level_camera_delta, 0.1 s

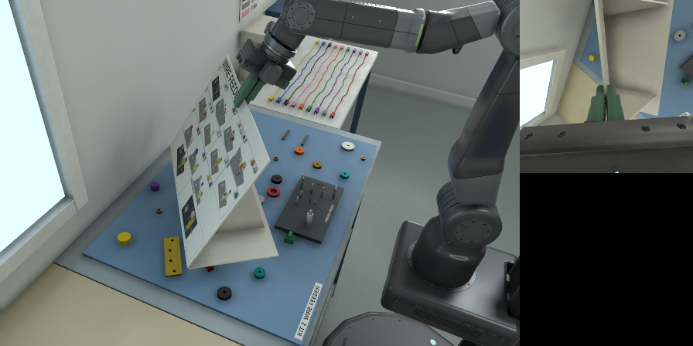R -5 487 809, -49 87 -12, 84 50 20, 3. Base. Camera 1688, 4 64 77, 100 -7 0

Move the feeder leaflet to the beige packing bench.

R494499463500487501498 B500500500
